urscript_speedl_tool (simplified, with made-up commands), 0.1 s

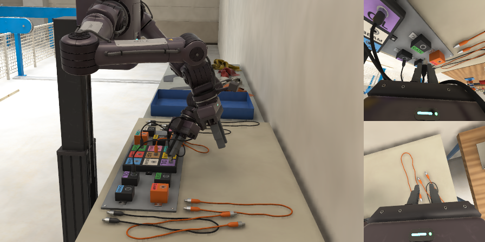R 122 419 1119, 36 93 -8, -23 0 -97, 25. L -26 550 1357, -44 79 -42, 65 -4 -76, 13. Base. Camera 670, 1 31 95, 100 -2 0

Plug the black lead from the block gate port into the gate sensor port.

right: speedl(in_tool([0.000, 0.000, 0.000, 0.00, 0.00, 0.00]), a=5)
right: rq_move(196)
left: speedl(in_tool([0.048, -0.004, 0.094, 0.02, -0.08, -0.01]), a=5)
left: rq_move(255)
set_base([0.000, 0.000, 0.00])
